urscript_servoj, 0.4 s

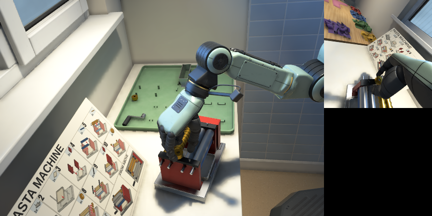R joints -68 24 97 11 -85 -16, 259 599 158, 0 1 -100, 6 100 1, 18, tips 20 31 149, 20 84 151, 8 52 89, -14 48 80. Torso joints 689. Base. Camera -211 913 720, 70 -40 -59, -56 -82 -11
servoj([-1.1875, 0.4124, 1.6904, 0.1969, -1.4796, -0.2802])
rq_move(215)
set_thumb([0.020, 0.031, 0.149])
set_index([0.020, 0.084, 0.151])
set_middle([0.008, 0.052, 0.089])
set_ring([-0.014, 0.048, 0.080])
set_torso([0.689])
set_base([0.000, 0.000, 0.0000])

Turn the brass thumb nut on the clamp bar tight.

servoj([-1.1514, 0.4136, 1.6903, 0.2145, -1.4866, -0.3092])
rq_move(223)
set_index([0.020, 0.077, 0.150])
set_base([0.000, 0.000, 0.0003])
